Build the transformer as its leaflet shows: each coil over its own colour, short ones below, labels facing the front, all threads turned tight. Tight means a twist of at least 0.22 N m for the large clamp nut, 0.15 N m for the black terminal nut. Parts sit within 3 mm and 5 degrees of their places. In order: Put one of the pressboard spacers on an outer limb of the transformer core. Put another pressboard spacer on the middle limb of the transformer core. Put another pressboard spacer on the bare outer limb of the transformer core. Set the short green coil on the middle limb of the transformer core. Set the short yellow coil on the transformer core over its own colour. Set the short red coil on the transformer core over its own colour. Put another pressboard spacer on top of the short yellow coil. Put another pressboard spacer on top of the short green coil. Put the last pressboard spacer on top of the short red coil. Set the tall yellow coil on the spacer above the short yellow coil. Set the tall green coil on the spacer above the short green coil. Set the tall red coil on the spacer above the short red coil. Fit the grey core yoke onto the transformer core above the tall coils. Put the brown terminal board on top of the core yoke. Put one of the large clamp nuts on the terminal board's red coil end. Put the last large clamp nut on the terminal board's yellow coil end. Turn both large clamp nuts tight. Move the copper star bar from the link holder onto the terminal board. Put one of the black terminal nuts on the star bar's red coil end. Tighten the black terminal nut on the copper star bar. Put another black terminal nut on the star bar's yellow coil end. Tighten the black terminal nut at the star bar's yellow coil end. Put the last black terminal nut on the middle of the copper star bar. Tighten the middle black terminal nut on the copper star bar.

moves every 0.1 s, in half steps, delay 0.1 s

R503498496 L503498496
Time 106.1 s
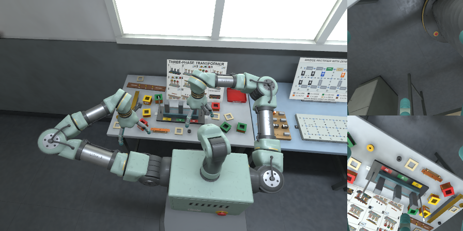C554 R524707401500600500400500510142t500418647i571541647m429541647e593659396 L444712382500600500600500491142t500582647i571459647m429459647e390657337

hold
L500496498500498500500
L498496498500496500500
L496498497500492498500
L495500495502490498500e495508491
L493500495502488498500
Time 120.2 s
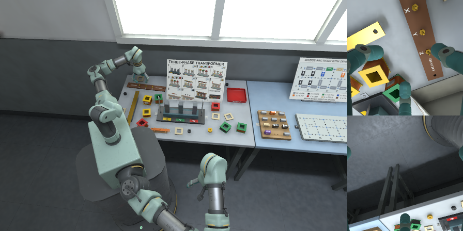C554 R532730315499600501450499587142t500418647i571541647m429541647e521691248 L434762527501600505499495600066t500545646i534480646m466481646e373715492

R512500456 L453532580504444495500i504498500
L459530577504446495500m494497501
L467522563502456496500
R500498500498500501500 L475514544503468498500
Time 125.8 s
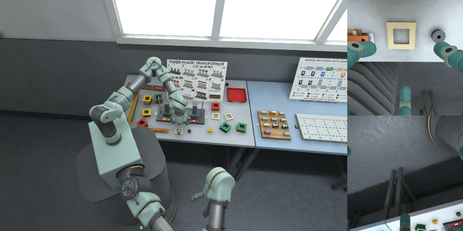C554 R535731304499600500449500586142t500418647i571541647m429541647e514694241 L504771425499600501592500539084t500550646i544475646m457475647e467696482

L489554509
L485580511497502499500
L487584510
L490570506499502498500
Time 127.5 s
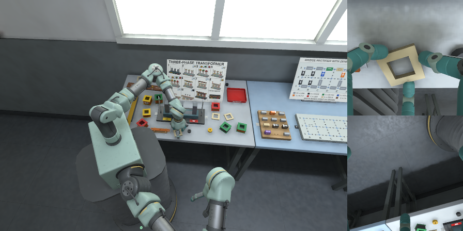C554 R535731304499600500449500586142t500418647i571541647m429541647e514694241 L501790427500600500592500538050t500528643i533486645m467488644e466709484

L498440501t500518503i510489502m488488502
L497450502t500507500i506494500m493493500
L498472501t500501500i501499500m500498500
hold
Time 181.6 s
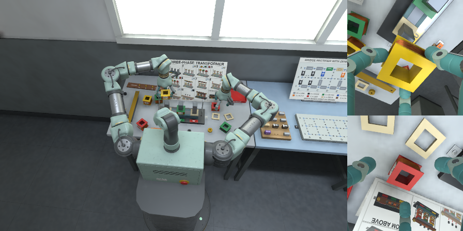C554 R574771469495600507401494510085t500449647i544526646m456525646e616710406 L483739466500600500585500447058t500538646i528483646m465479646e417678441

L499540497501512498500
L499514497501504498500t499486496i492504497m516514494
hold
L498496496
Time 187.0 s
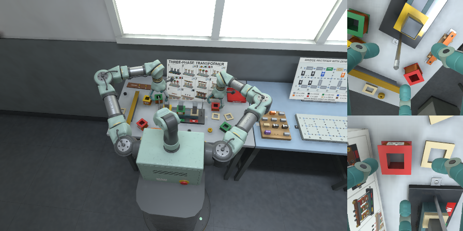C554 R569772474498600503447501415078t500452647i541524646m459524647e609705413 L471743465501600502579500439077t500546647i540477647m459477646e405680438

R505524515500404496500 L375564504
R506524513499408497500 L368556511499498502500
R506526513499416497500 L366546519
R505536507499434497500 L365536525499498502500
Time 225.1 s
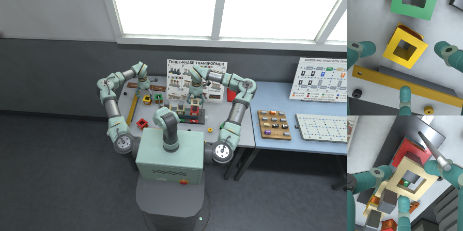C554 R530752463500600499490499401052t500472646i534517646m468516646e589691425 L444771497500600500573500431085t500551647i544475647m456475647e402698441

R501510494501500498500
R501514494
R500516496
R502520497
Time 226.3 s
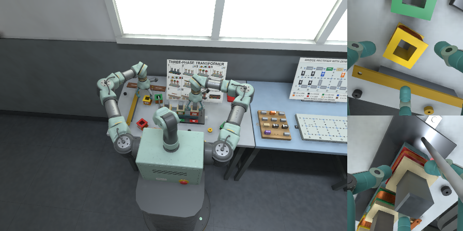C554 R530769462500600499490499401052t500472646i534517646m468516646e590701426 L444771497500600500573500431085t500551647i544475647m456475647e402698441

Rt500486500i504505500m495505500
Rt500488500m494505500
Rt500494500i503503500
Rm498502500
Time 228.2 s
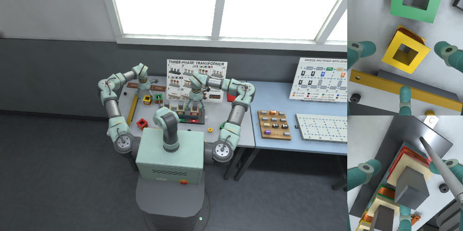C554 R530763462500600499490500401071t500456647i538522646m462522647e590698426 L444776497500600500573500431085t500551647i544475647m456475647e403700442

R520368474 L501546498
R539374453 L499532497t500496500i496502500m504502500
R562398430 L502516497t500488500i490506500m510506500
R582428411 Lt500488500i490506500m510506500
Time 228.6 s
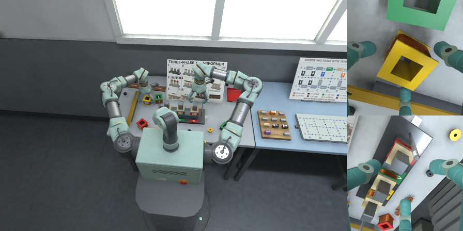C554 R535740457500600500490500401072t500456647i538522646m462522647e593684421 L444784498500600500573500431081t500549647i542475647m458476647e404705442

R594462398 Lt500488500i490506500m511506500
R600486392 Lt500501500i489506500m511506500
R602500393 Lt500498499i495503500m502501499
R604504394 Lt500493498i496502498m507505497
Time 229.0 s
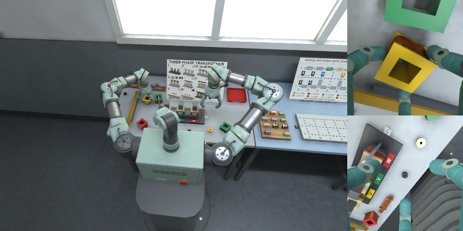C554 R552733438500600500490500401072t500456647i538522646m462522647e610680405 L444785497500600500573500431062t500541647i531482647m466480648e404706442

R609502399 L500498496501500498500t500486497i490505496m513508495
R614498407 L499496497t500483496i486507495m518512494
R621492423500500500500 Lt500485496
R622486441
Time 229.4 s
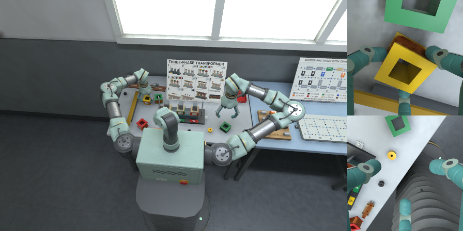C554 R573734421500600500490500401072t500456647i538522646m462522647e628684383 L444785497501600500573500431059t500539647i530483646m466479646e403706442

R605484462 Li487508495m517513494
R579484476
R544490488
hold
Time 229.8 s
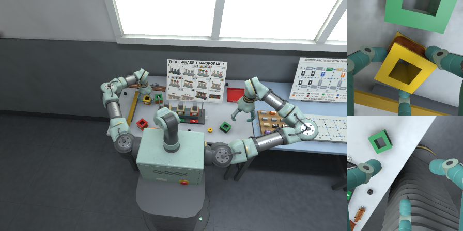C554 R591731414499600500490500401072t500456647i538522646m462522647e636690363 L444785497501600500573500431059t500538646i530483646m466479646e404706442

R503496499 Lm516514494
hold
hold
hold
hold
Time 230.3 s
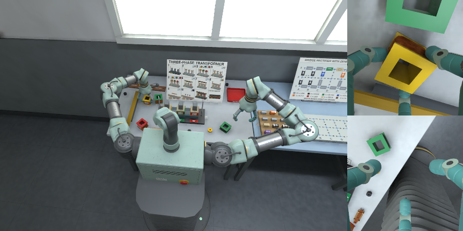C554 R592731414500600500490500401072t500456647i538522646m462522647e636691361 L444785498501600500573500431059t500539646i530483646m466480646e404706442

L500494496
R497496498
hold
Li487507495m516515494
hold
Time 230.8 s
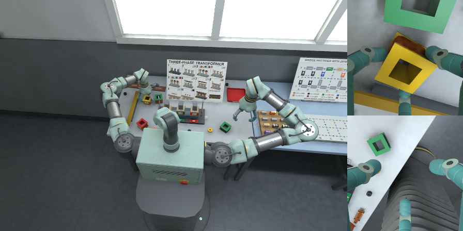C554 R592731414500600500490500401072t500456647i538522646m462522647e636690362 L445785497501600500573500431059t500539646i530483646m466480646e404706442

R499498497
hold
L499484497
L499468497i488507496m516514494
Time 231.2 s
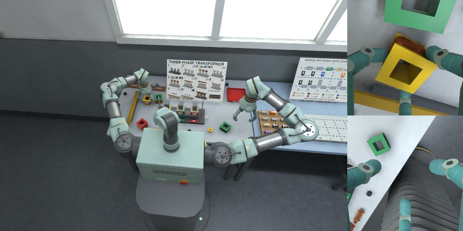C554 R592731414500600500490500401072t500456647i538522646m462522647e636691362 L444785497501600500573500431059t500539646i529483646m466481646e403706442

L499440497
L502410497500498500500
L510384494
L521366491500496500500
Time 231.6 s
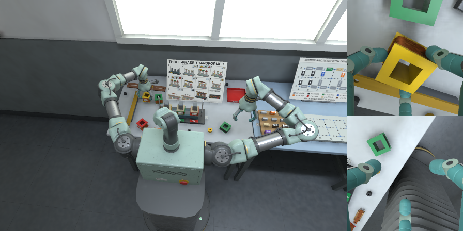C554 R592731414500600500490500401072t500456647i538522646m462522647e636691362 L445773497501600500573500432059t500539646i529483646m465481646e403701442

L541366485
L568376479500496500500
L592396470500494500500
L608414461500494500500
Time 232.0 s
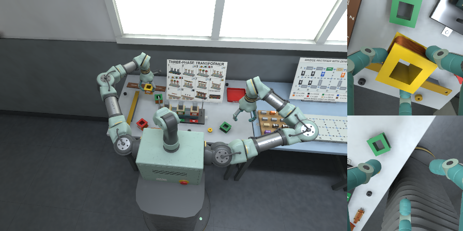C554 R592731414500600500490500401072t500456647i538522646m462522647e636691362 L454750495501600500575500434059t500539646i529483646m465481646e406687441

L610424446498494499500i489507496
L600422431498494499500
L580416419500494500500
L557416410
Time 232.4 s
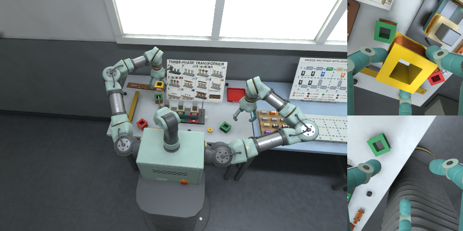C554 R592731414500600500490500401072t500456647i538522646m462522647e636691362 L474736485501600500577499437059t500539646i529483646m465481646e417678441

L539438414500496500500
L524476426
L516528445i490507497
L510576462498498499500
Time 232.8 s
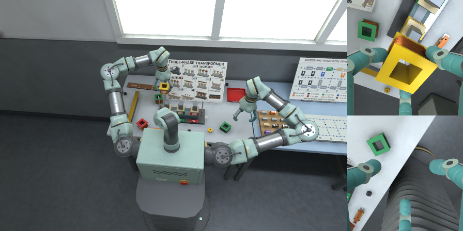C554 R592731414500600500490500401072t500456647i538522646m462522647e636690362 L482728470500600501579500438059t500539646i529483646m465481646e418670438

L507596476
L502588485
L500556493
L499526495
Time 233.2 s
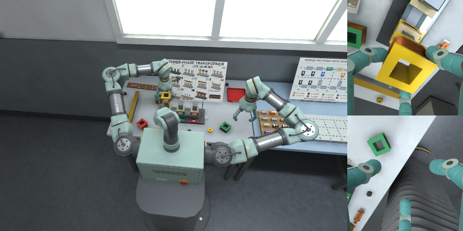C554 R592731414500600500490500401072t500456647i538522646m462522647e636690362 L483744466500600500579500439059t500539646i529483646m466481646e417679441

L498504496
hold
hold
hold
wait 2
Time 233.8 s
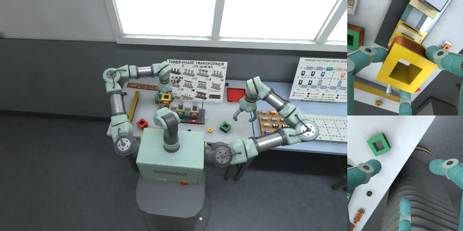C554 R592731414500600500490500401072t500456647i538522646m462522647e636691362 L483747466501600500579499439059t500539646i529483646m466481646e416681442

L497496498i491506497m516515494
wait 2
L497506498501500498500
L497514498
L497520498
L498518499501500498500
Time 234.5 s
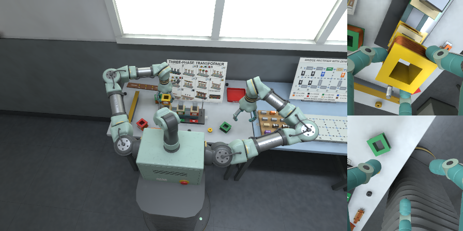C554 R592731414500600500490500401072t500456647i538522646m462522647e636690362 L483748466501600500579499439059t500539646i529483646m466481646e416682442

L498526499
L497534498
L497542498
L498540499
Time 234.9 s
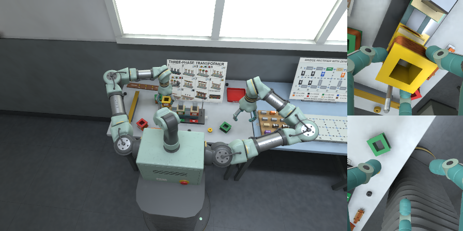C554 R592731414500600500490500401072t500456647i538522646m462522647e636690362 L483754466502600500579499439059t500539646i529483646m465481646e415686443

L499532497
L499524497t499489497i494505498m512511496
Lt500496499i498502499m504504499
L497502498t500501500i501500500m499500500
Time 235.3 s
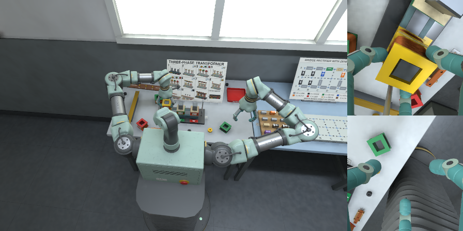C554 R592731414500600500490500401072t500456647i538522646m462522647e636691362 L483761466502600500579499439059t500539646i530483646m465481646e415690445

Lt500502500i502499500m498499500
Lt500503500i503498500m497499500
Lt500503500i504497500m496498500
Lt500505500i507495500m495497500
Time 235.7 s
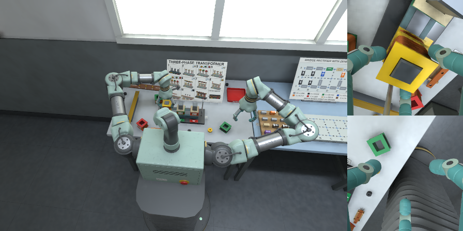C554 R592731414500600500490500401072t500456647i538522646m462522647e636690362 L483762466502600500579499439065t500543647i532482646m463479646e415691445

Lt500503500i507496500m498498500
hold
hold
Li501499501
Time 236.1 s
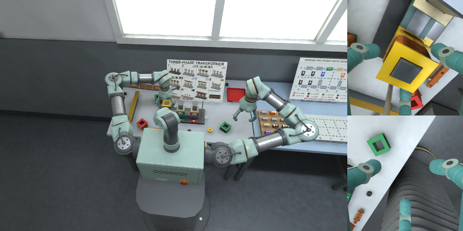C554 R592731414500600500490500401072t500456647i538522646m462522647e636690362 L483762466502600500579499439075t500546647i539477646m460477646e415691445

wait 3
L499472497
L499444497t500504500i504498500m496498500
L497404498t500505500m496497500
L493382496500502500500
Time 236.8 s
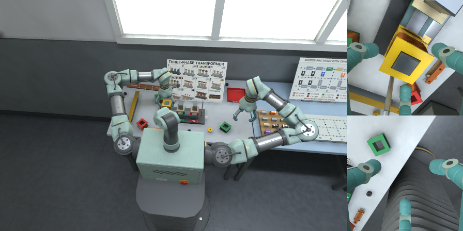C554 R592731414500600500490500401072t500456647i538522646m462522647e636690362 L483756466502600500579499439080t500548647i541476647m459476647e415688444

L489376496500506500500
L485394494500510500500
L478440494500510500500
L470486499500508500500
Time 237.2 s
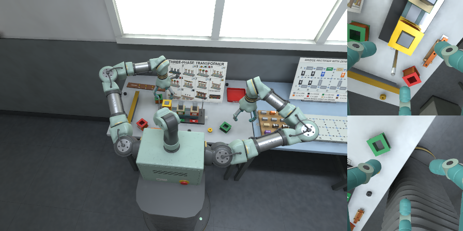C554 R592731414500600500490500401072t500456647i538522646m462522647e636690362 L481735465502600501577499436085t500551647i543475647m456474646e414675439

L461528524499510502500
L453550553499514502500
L452552590499518502500
L454546614502520501500
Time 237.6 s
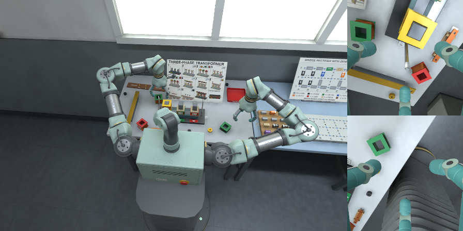C554 R592731414500600500490500401072t500456647i538522646m462522647e636690362 L474740472501600500572499430085t500551647i543475647m456474646e411676439

L459554622502520501500
L464570613502520501500
L472596588502518501500
L481612561503514502500
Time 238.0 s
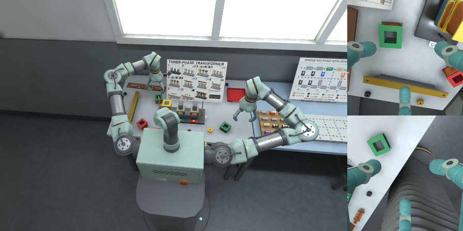C554 R592731414500600500490500401072t500456647i538522646m462522647e636691362 L467752494501600499562499422085t500551647i543475647m456474646e416684443

L491604532
L495580513
L496544502
hold
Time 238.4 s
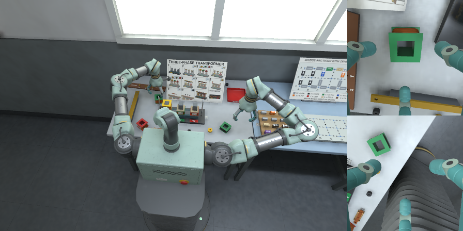C554 R592731414500600500490500401072t500456647i538522646m462522647e636691362 L465770500500600500558500419085t500551647i543475647m456474646e420696447

L499502497501500498500
hold
hold
L499518497500502500500
